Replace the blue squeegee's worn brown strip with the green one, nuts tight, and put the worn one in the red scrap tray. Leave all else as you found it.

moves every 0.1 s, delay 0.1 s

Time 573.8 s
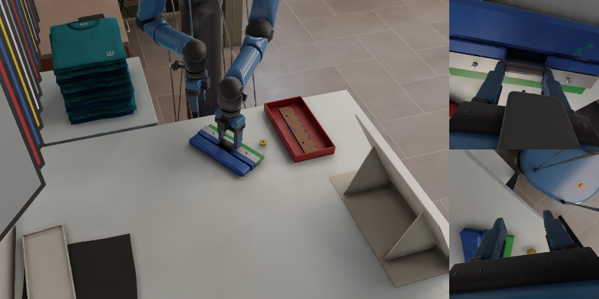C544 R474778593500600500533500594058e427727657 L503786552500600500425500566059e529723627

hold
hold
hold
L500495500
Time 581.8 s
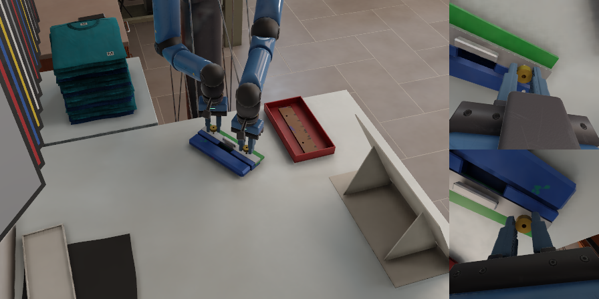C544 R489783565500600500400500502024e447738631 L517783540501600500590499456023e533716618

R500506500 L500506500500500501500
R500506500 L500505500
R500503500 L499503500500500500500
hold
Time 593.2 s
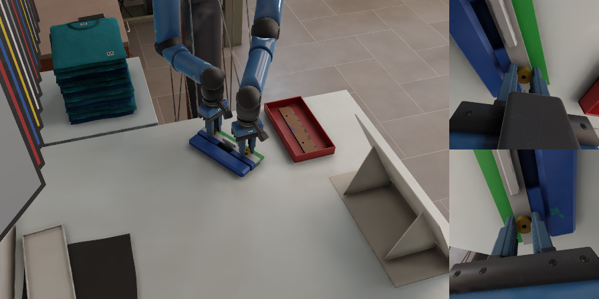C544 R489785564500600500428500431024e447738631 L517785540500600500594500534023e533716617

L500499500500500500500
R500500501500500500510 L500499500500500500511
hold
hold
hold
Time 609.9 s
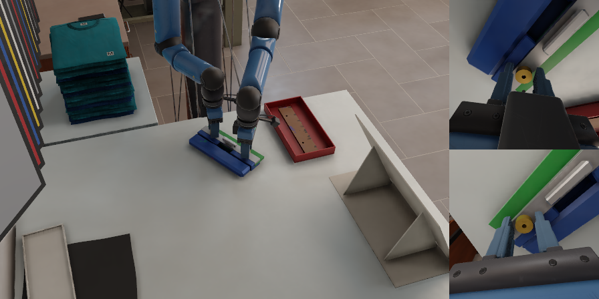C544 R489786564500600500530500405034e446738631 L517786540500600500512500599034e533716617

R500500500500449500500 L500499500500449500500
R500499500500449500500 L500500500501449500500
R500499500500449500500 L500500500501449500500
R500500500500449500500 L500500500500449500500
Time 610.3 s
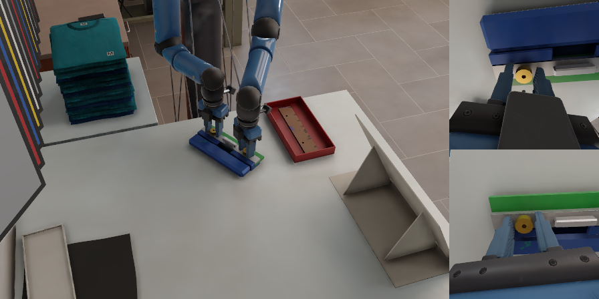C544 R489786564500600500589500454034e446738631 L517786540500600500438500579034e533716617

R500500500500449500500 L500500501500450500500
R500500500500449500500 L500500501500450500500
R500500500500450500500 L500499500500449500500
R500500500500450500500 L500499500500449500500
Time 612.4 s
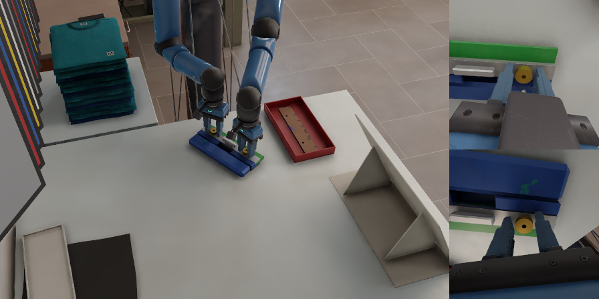C544 R489786564500600500409500541034e447738631 L517786540500600500567500425034e533716617

L500500500
hold
hold
hold
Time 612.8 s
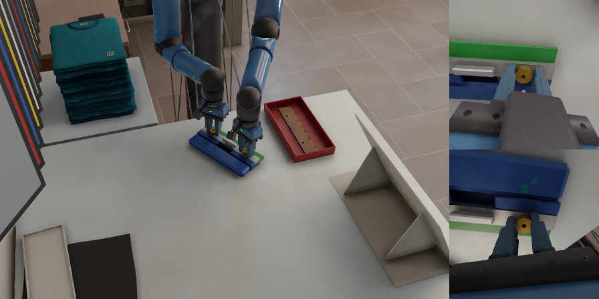C544 R489786564500600500409500541023e446738631 L517786540500600500567500425026e533716617

R500500500500504500500 L500500500500504500500
R500500500500522500500 L500500500500522500500
R500500500500541500500 L500500500500541500500
R500500500500549500500 L500500500500549500500
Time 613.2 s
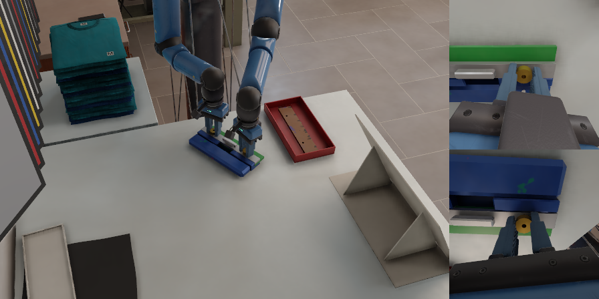C544 R489786564500600500416500554023e447738631 L517786540500600500555500416025e533716617

R500500500500550500500 L500500500500550500500
R500500500500551500500 L500500500500551500500
R500500500500551500500 L500499500500551500500
R500500500500551500500 L500500500500551500500
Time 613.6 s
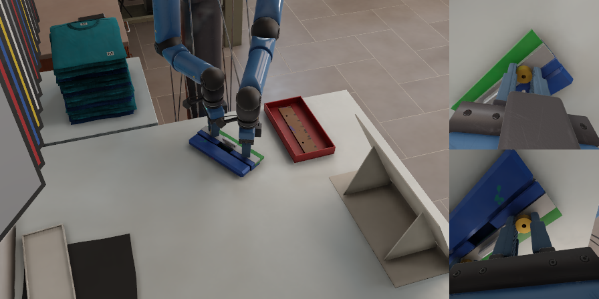C544 R489786564500600500477500597023e447738631 L517786540500600500481500402025e533716617

R500500500500551500500 L500500500500551500500
R500500500500550500500 L500499500500550501500
R500500500500550500500 L500499500500550501500
R500499500500551500500 L500499500500551500500
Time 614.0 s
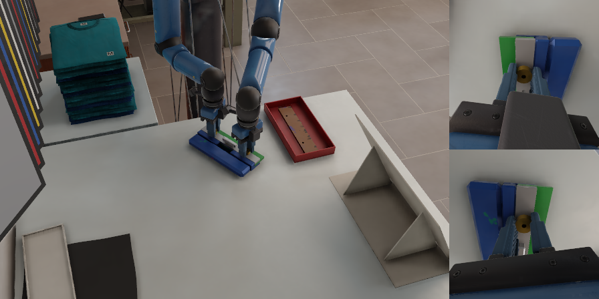C544 R489786564500600500552500585023e447738631 L517786540500600500418500443025e533716617

R500499501500551500500 L500499500500551500500
R500499501500551500500 L500499500500551500500
R500499501500551500500 L500499500500551500500
R499499500500551500500 L500499500500551501500
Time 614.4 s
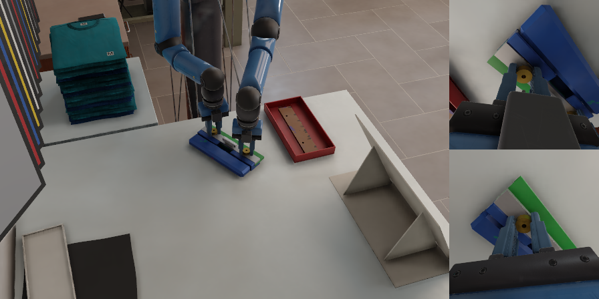C544 R489786564500600500597500523023e447738631 L517786540500600500402500519025e533716617

R499499500500551500500 L500499500500551501500
R500499501500550500500 L500499500500550500500
R500499501500550500500 L500499500500550500500
R500499500500551500500 L500499500500551500500
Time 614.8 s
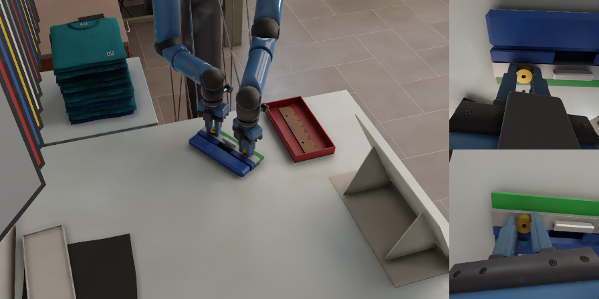C544 R489786564500600500585500448023e447738631 L517786540500600500443500582025e533716617

R500499500500551500500 L500499500500551500500
R500499500500551500500 L500499500500551500500
R500499500500551500500 L500499500500551500500
R500499500500551500500 L500499501500551500500
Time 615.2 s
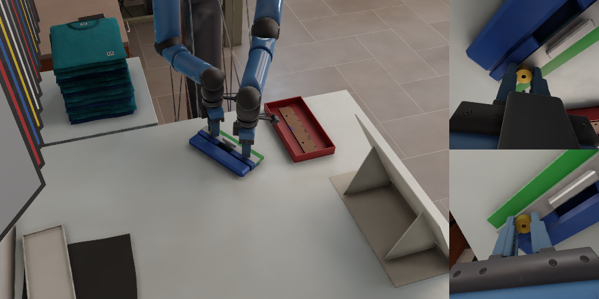C544 R489786564500600500524500403023e446738631 L517786540500600500518500598025e533716617

R500499500500551500500 L500499501500551500500
R499499500500552500500 L500500501500552500500
R499499500500549500500 L500500501500548500500
R499499499499532500500 L501500502501530500500
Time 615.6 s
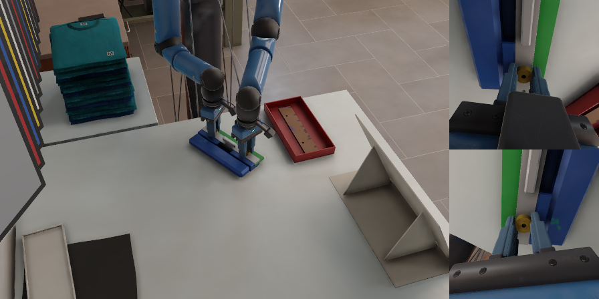C544 R489786565500600500450501413024e446738632 L517786539500600499582501557023e533716617

L501500503
R500499498499503501500
hold
hold
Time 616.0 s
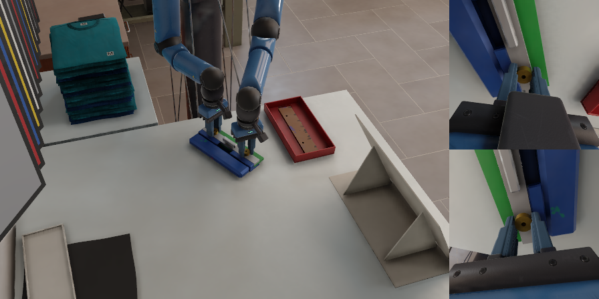C544 R489786565500600500428500430025e446738632 L517786539499600499594501535023e533715617

R499499498499501500521 L501500503501502499523
hold
hold
hold
R500500499500500500500 L500500501500501500500
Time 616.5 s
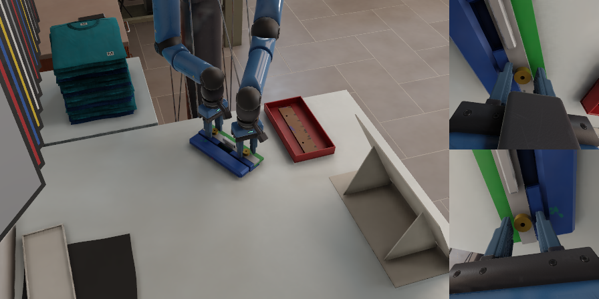C544 R489786565500600500428500431044e446738632 L517786539500600500594500534043e533715617

hold
R500499500 L500499500
R500491500498500499500 L500493500
R500480500495499497500 L500486500
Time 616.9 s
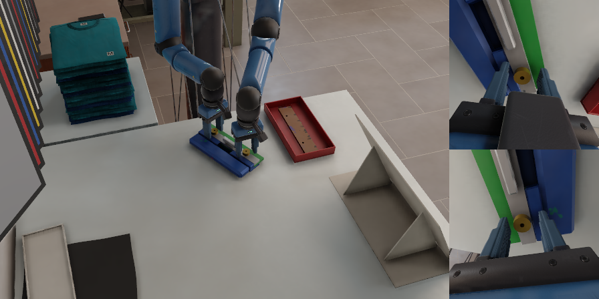C544 R489785564500600499428500431045e447738631 L517785540500600500594500533046e533716617

R497467501494498497500 L500476502500498500500
R491458503494496497500 L501467505500496500500
R483456505493492498500 L502463512500490500500
R477461506493489499500 L503464518500484500500
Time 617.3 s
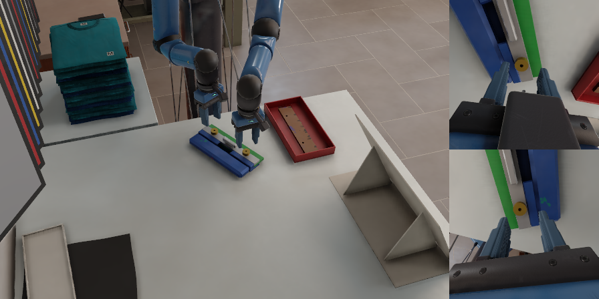C544 R486770565506599490431497427045e445738635 L517773541500600499592500538046e533717619

R480471505494491500500 L503468520501483500500
R487482504496494500500 L503474519501484500500
R494492502498497500500 L503482514499487500500
R498498500 L502489508497491501500
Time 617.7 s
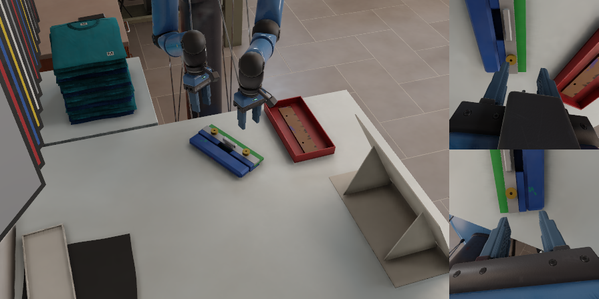C544 R479758567508598483440491420045e443736641 L518760549500600499580501559046e535722625

hold
R500500500 L500499501
hold
hold
R503505500501494501491 L499505497502495499491
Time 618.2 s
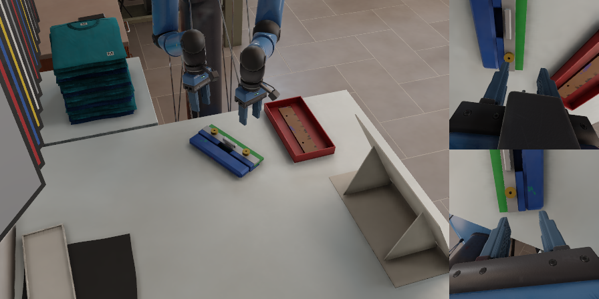C544 R478758567508598483440491420045e443736642 L519758551499600496577503564046e535724627

R507511499502487503500 L499512493504490499500
R513520496503478505500 L498520486503483500500
R517528495504470506500 L497528480501476500500
R520532495504465506500 L496533478499473500500
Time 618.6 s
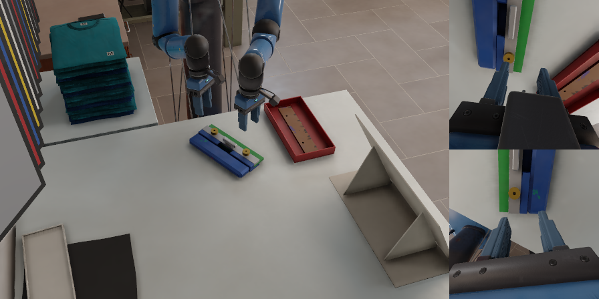C544 R482764566506599487458491410037e444737639 L518764548500600501566500575046e534721624

R519533496504466505500 L496534479499474500500
R512531498505477504500 L497531487499483500500
R505528500505489503500 L499527495499493500500
R501522501503496502500 L500522499499498500500
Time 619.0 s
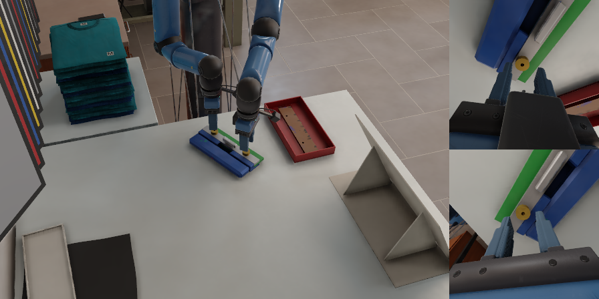C544 R489778564502600496503496400036e446738632 L517778539500600501536499593037e533715617

R500516501 L500515499
R500509500501501500500 L500508500
hold
hold
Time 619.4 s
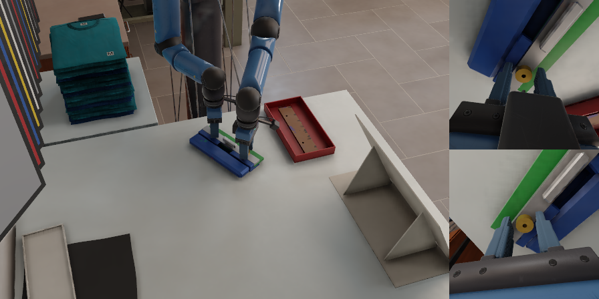C544 R489786565500600500507500400036e447738631 L517786539500600500534500594037e533715616

hold
R500499501500500500477 L500499500500500500477
hold
R500500500
hold
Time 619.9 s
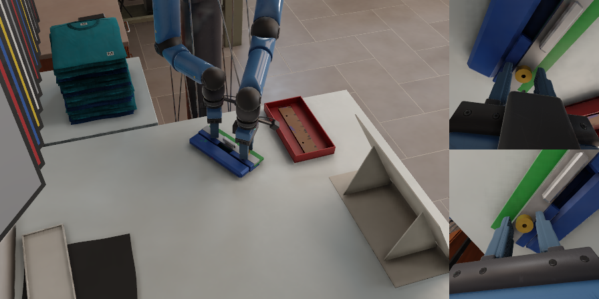C544 R489786565500600500506500400036e447738631 L517786539500600500535500594032e533715616

hold
hold
L500500500500501500500
L499500500500508500500
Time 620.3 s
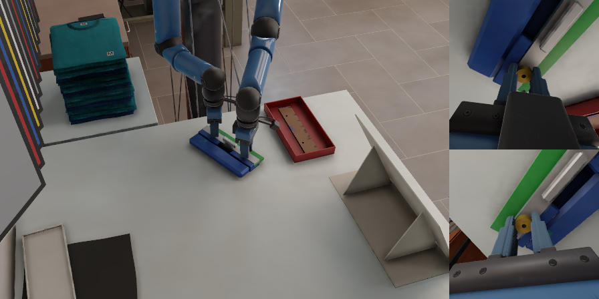C544 R489786564500600500506500400024e447738631 L517786539500600500535500594023e533715616

L499500500500515500500
L500500500500519500500
L500500501500519500500
L500500501500512500500
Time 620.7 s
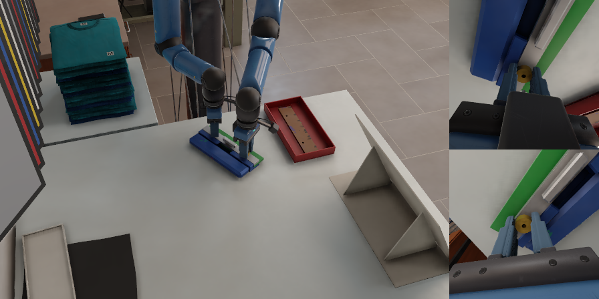C544 R489786565500600500506500400024e447738631 L517786539500600500552500585024e533715616

hold
L500500501500503500500
hold
hold
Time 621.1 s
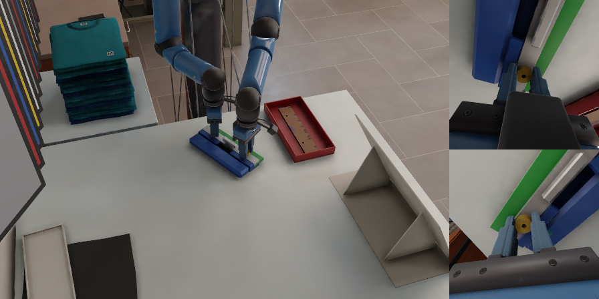C544 R489786565500600500506500400024e447738631 L517786539500600500558500582024e533715616

R500500500500507500500
R500500500500515500500
R500500499499519500500
R500500499499518500500
